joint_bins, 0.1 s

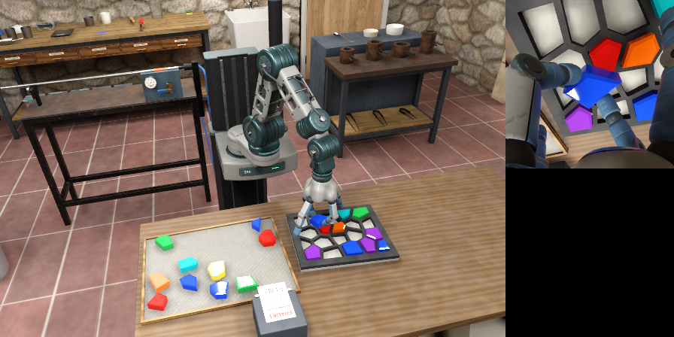R joints -15 -8 11 130 0 39 -3, 490 160 886, 0 0 -100, 90 44 0, 30, tips 0 -25 156, 98 0 156, 0 24 157, -98 0 156. Torso joints 584. Base. Camera 1409 -202 1729, -82 14 -55, 20 98 -5

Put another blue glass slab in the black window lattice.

125 122 135 118 127 133 112 24 128 128 128 128 128 128 128 128 128 128 128 128 128 128 128 128
